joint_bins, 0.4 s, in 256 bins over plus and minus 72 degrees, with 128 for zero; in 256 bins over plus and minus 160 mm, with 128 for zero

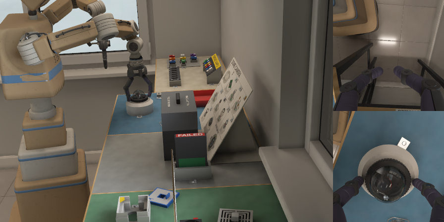R joints 108 5 -115 77 -71 20 144, 448 -128 834, 0 0 -100, 96 29 0, 85, tips 0 -51 146, 0 50 147. L joints 125 52 -121 124 -75 13 63, 334 339 867, 0 0 -100, 9 100 0, 17, tips 0 17 146, 0 -17 147. Torso joints 410. Base. Camera 229 -2093 1526, 16 92 -36, 98 -19 -6

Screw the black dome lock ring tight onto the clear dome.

135 125 113 133 144 136 53 174 128 128 128 128 128 128 127 128 128 128 129 127 128 36 128 128 128 128 128 128 130 128 128 128
